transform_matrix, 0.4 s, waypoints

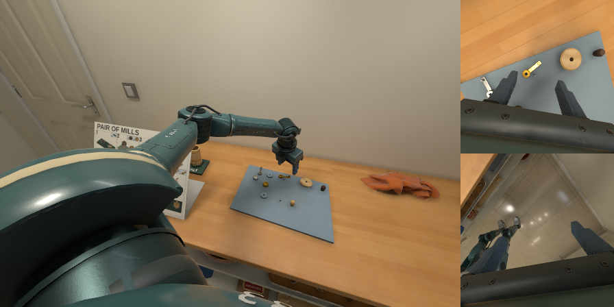R 390 -546 1254, 0 0 -100, 0 -100 0, 110. L 625 285 972, 32 -5 -95, -13 -99 0, 65. Base. Head 47 37. Camera 89 64 1438, 55 58 -60, 73 -68 0
right matrix: 1.000 0.000 0.000 0.390 0.000 -1.000 -0.001 -0.546 0.000 0.001 -1.000 1.254; gripper: 0.110
left matrix: 0.938 -0.135 0.320 0.625 -0.127 -0.991 -0.045 0.285 0.323 0.002 -0.946 0.972; gripper: 0.065
base: 0.000 0.000 0.000
head: 0.819 0.645

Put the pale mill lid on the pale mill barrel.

right matrix: 1.000 0.000 0.000 0.390 0.000 -1.000 0.000 -0.546 0.000 0.000 -1.000 1.254
left matrix: 0.910 -0.245 0.334 0.669 -0.230 -0.969 -0.087 0.213 0.345 0.002 -0.938 0.944
head: 0.817 0.645
